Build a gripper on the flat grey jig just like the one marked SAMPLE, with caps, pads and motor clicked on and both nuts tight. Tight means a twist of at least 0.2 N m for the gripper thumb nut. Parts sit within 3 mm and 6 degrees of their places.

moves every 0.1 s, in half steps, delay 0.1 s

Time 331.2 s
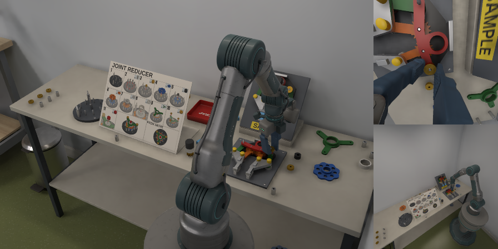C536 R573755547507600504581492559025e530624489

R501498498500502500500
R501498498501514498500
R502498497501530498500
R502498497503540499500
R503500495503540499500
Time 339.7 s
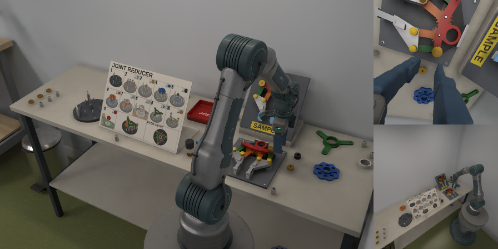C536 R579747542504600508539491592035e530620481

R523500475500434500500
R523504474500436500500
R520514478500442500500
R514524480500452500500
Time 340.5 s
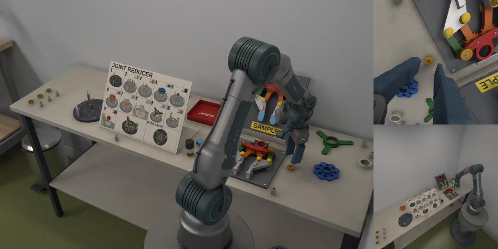C536 R586754535497599510475490596035e538623481

hold
hold
R497510497
R497522495
R497536495
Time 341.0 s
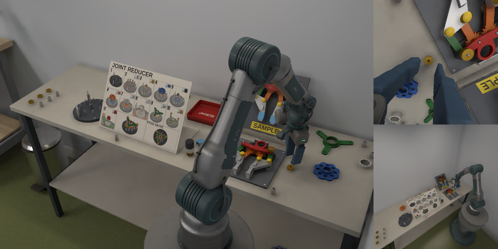C536 R586754535497600510475490596035e538624482

R499540498
R499542498
R499536498
R499526498501500498500
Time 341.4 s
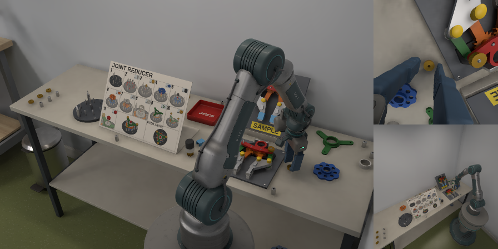C536 R585763535497600509475490596035e542627485

R499516496
hold
R499500498
hold
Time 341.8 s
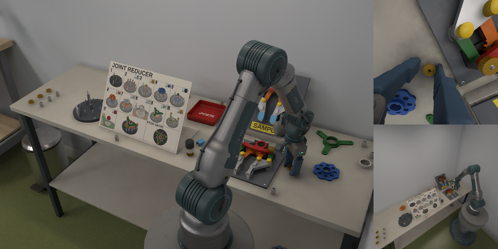C536 R586767534498600509475490596035e544629487

R498498499500500500465
hold
hold
hold
hold
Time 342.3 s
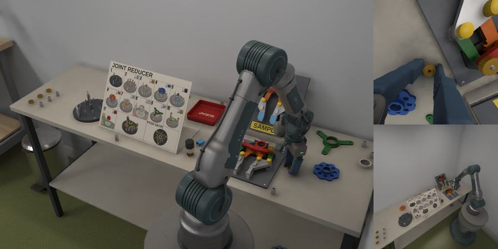C536 R585767534498600509475490596026e544629487

hold
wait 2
R498482499
R498462499500498500500
R491438502500490500500
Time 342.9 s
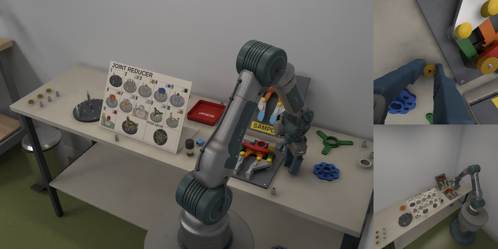C536 R585765534498600509475490596025e544628486

R483424508500478500500
R470428516498460499500
R459444522498446499500
R452464525500436500500
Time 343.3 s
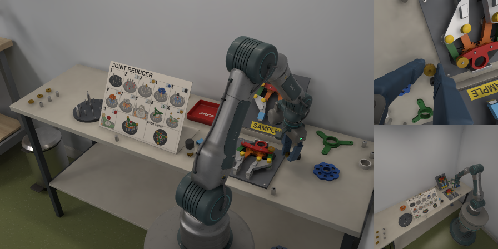C536 R581752536496600508456491589025e536623481

R451478525499434502500
R452488524499436502500
R453494524499436501500
R451498523500436500500
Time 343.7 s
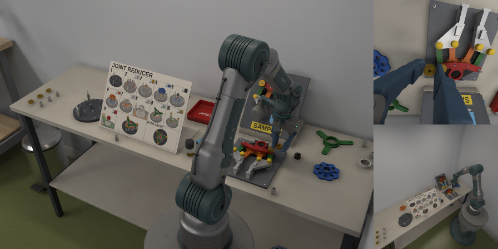C536 R572748542493600505421491560025e531621482

R451498523500436500500
R452498524500436500500
R453498524501436502500
R454498523500436502500
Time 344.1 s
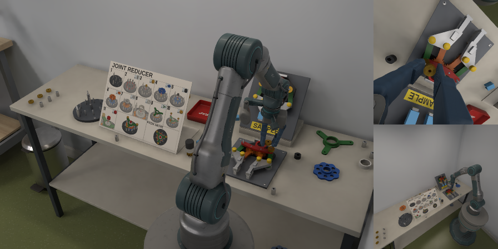C536 R561748548491600501401491512025e527622486

R454498524500436500500
R452498522500434500500
R451498523500436500500
R453498524500436500500
